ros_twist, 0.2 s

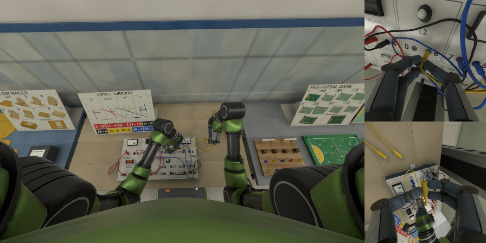R 354 -147 207, -46 21 -86, -89 -7 45, 7, tips 0 -12 128, 12 12 130, -12 11 129. L 334 64 86, -24 20 -95, 7 -97 -22, 0, tips 0 5 147, 12 -15 146, -12 -3 148. Base. Head 0 62. Camera 95 0 905, 47 0 -88, 0 -100 0

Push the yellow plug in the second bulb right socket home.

right_twist: {linear: {x: 0.000, y: 0.000, z: 0.000}, angular: {x: 0.00, y: 0.00, z: 0.00}}
right_gripper: {position: 0.000}
right_thumb: {thumb_x: 0.000, thumb_y: 0.000, thumb_z: 0.000}
right_index: {index_x: 0.000, index_y: 0.000, index_z: 0.000}
right_middle: {middle_x: 0.000, middle_y: 0.000, middle_z: 0.000}
left_twist: {linear: {x: 0.001, y: 0.002, z: -0.013}, angular: {x: 0.00, y: 0.00, z: 0.00}}
left_gripper: {position: 0.000}
left_thumb: {thumb_x: 0.000, thumb_y: -0.097, thumb_z: -0.064}
left_index: {index_x: 0.000, index_y: 0.086, index_z: -0.035}
left_middle: {middle_x: 0.000, middle_y: 0.083, middle_z: -0.043}
cmd_vel: {linear: {x: 0.000, y: 0.000}, angular: {z: 0.00}}
head: {pan: 0.00, tilt: 0.00}
